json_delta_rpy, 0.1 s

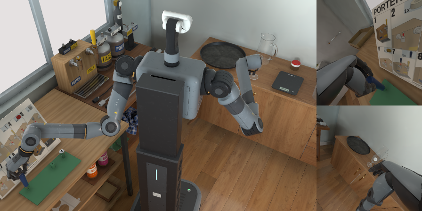R 511 -324 212, 0 0 -100, 100 0 0, 96, tips 17 -13 122, 29 106 123, 6 107 125, -18 107 121. L -441 573 148, 0 0 -100, 83 -56 0, 19, tips 17 -28 123, 25 -63 125, 6 -64 125, -13 -42 57. Base. Camera -1064 -322 1395, 69 24 -68, 32 -95 -1

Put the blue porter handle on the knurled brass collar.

{"left": {"position": {"x": 8.9, "y": 3.3, "z": 3.0}, "rotation": {"roll": 0.0, "pitch": 0.0, "yaw": 1.0}, "grip": 0.04}}
